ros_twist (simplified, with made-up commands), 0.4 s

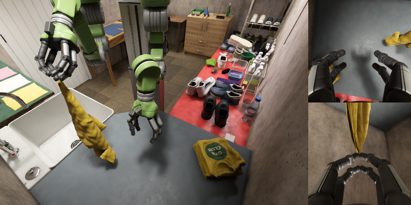R 586 106 1394, 75 31 -59, -38 92 0, 0, tips 18 -9 146, 18 7 145, -18 6 144, -18 -5 144. L 515 339 1133, 34 7 -94, -4 -100 -9, 69, tips 18 43 147, 18 -42 146, -18 -42 146, -18 42 147. Base. Camera 791 536 1621, -64 -34 -69, -43 90 -5

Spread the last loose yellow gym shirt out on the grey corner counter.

right_twist: {linear: {x: 0.000, y: 0.000, z: 0.000}, angular: {x: 0.00, y: 0.00, z: 0.00}}
right_gripper: {position: 0.000}
right_thumb: {thumb_x: 0.000, thumb_y: 0.000, thumb_z: 0.000}
right_index: {index_x: 0.000, index_y: 0.000, index_z: 0.000}
right_middle: {middle_x: 0.000, middle_y: 0.000, middle_z: 0.000}
right_ring: {ring_x: 0.000, ring_y: 0.000, ring_z: 0.000}
left_twist: {linear: {x: 0.000, y: 0.000, z: 0.000}, angular: {x: 0.00, y: 0.00, z: 0.00}}
left_gripper: {position: 0.069}
left_thumb: {thumb_x: 0.000, thumb_y: 0.000, thumb_z: 0.000}
left_index: {index_x: 0.000, index_y: 0.000, index_z: 0.000}
left_middle: {middle_x: 0.000, middle_y: 0.000, middle_z: 0.000}
left_ring: {ring_x: 0.000, ring_y: 0.000, ring_z: 0.000}
cmd_vel: {linear: {x: 0.000, y: 0.000}, angular: {z: 0.000}}
